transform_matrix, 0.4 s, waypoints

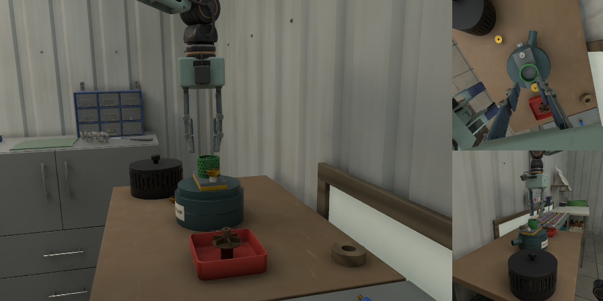R 547 166 187, 0 0 -100, 99 -13 0, 43. Camera 409 -653 326, 22 96 -19, 97 -23 -2
matrix: 0.134 0.991 0.002 0.547 0.991 -0.134 0.000 0.166 0.001 0.002 -1.000 0.187; gripper: 0.043

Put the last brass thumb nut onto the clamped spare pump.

matrix: 0.079 0.997 -0.001 0.510 0.997 -0.079 0.004 0.270 0.004 -0.002 -1.000 0.163
